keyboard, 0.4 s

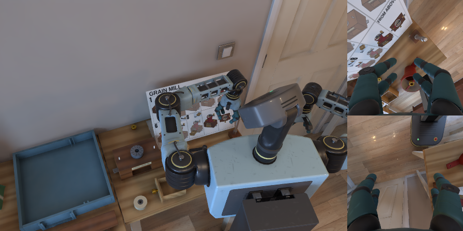R 536 1065 812, 0 100 0, -99 0 -13, 112, tips 19 -66 131, 19 66 131, -19 66 131, -19 -66 131. L 260 1070 884, -1 100 -1, 90 0 -43, 34, tips 19 25 131, 19 -25 131, -19 -26 131, -19 25 131. Base. Camera 1274, 1 77 64, 100 -2 0

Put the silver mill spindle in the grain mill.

L> d42 f13 w14 e9
